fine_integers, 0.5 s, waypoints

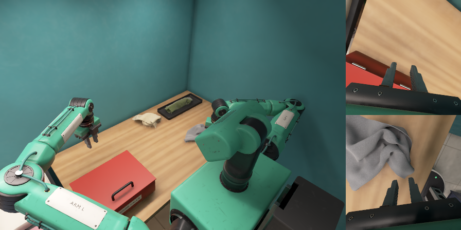R 350 -371 66, 1 -1 -100, -89 -45 0, 23. L 663 165 153, 1 -1 -100, 35 -94 1, 31. Base. Camera -63 374 841, 56 -56 -61, -69 -72 3
35011,-37075,6606,26708,-16419,160,2319,66295,16546,15326,30825,5527,68,3096,0,0,0

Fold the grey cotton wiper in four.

34751,-37306,1445,25886,-17645,74,2319,66304,16538,15326,30817,5526,65,3096,1,-2,0
